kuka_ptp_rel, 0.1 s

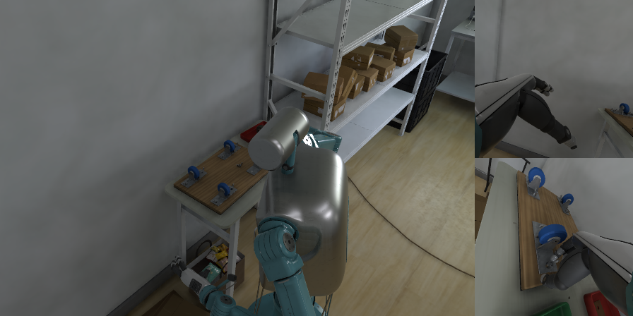R joints -39 49 51 82 100 -66 -71, 246 -615 39, 1 0 -100, 92 40 1, 20, tips 16 22 124, 16 69 124, 6 43 73. L joints -31 33 9 135 90 -21 -8, 362 183 162, 33 -82 -47, -91 -13 -40, 96, tips 15 12 123, 21 -106 124, 4 -106 125. Torso joints 265. Base. Camera 12 957 1316, 19 -76 -63, -97 -24 0

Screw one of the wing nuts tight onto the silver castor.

R: PTP_REL {A1 0.06, A2 0.06, A3 -0.05, A4 -0.15, A5 0.04, A6 -0.04, A7 -0.06}
R: GRIP(11.4)
R: SET_thumb({thumb_x -0.7, thumb_y -3.8, thumb_z 1.1})
R: SET_index({index_x -0.8, index_y 4.9, index_z 1.1})
L: PTP_REL {A1 0.12, A2 0.04, A3 -0.13, A4 0.00, A5 -0.35, A6 0.05, A7 0.33}
